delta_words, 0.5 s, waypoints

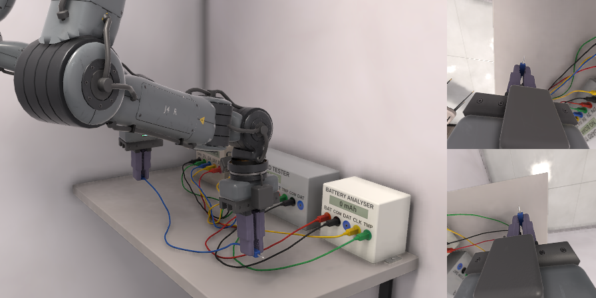R 53 390 838, 6 100 -8, -82 0 -57, 10. L -200 380 1227, -5 99 9, 85 -1 53, 10. Base. Camera 476, 0 25 97, 100 -1 0

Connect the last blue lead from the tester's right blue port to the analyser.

R right 58 up 15 away 52 ccw 32 close 10 L right 120 up 30 near 61 cw 26 close 10 B500500500
